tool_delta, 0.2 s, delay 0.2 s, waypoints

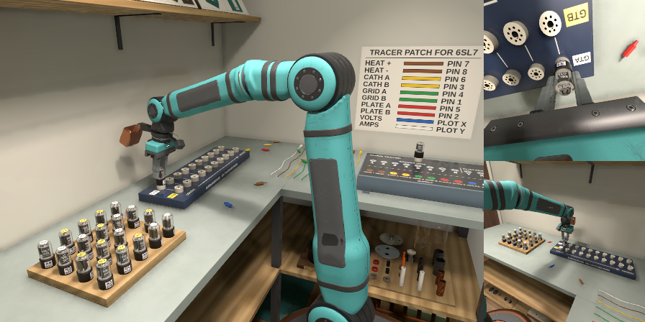R -288 425 1118, -16 99 4, -39 -3 -92, 28. Base. Camera 514, 0 33 95, 100 2 0

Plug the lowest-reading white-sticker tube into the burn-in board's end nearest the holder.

R500499500498499500510 B500499500
